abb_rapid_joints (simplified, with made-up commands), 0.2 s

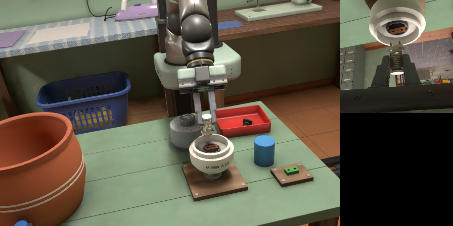R joints 4 28 -4 109 1 0 2, 667 -90 164, 66 -12 -74, 18 98 0, 19. Torso joints 442. Camera 1325 -263 551, -87 12 -47, 19 98 -10
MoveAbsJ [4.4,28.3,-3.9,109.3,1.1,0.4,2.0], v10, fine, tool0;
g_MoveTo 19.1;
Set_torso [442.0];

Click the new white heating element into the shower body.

MoveAbsJ [-5.3,30.3,-13.6,110.5,4.7,-4.8,5.6], v200, fine, tool0;
g_MoveTo 1.3;
